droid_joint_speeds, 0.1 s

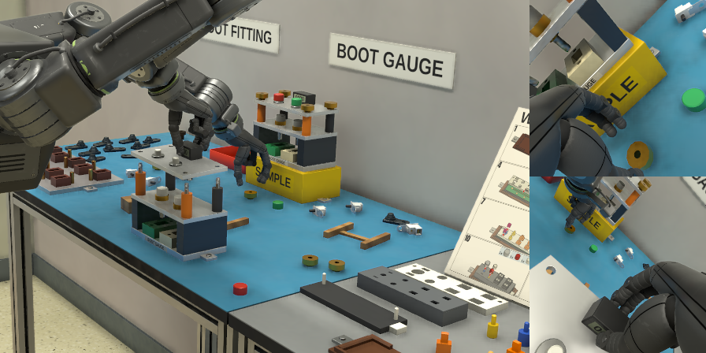R joints 129 26 -118 135 70 -68 109, 408 -39 173, 1 0 -100, 100 7 1, 19, tips 14 24 104, 20 56 105, 6 55 105, -8 35 48, -18 34 44. L joints 100 25 -124 80 65 -45 75, 653 128 43, 0 0 -100, -100 -3 0, 42, tips 12 -12 104, 20 -66 105, 5 -67 106, -9 -33 55, -18 -33 50. Torso joints 652. Base. Camera -338 -1383 549, 54 80 -27, 83 -55 4

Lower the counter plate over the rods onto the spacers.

[0.00, 0.04, -0.02, 0.00, 0.03, 0.05, -0.03, 0.95, 0.000, 0.000, 0.000, 0.000, 0.000, 0.000, 0.000, 0.000, 0.000, 0.000, 0.000, 0.000, 0.000, 0.000, 0.000, 0.00, 0.01, 0.00, 0.01, -0.01, 0.00, 0.01, 0.48, 0.000, 0.000, 0.000, 0.000, 0.000, 0.000, 0.000, 0.000, 0.000, 0.000, 0.000, 0.000, 0.000, 0.000, 0.000, 0.002, 0.000, 0.000, 0.00]
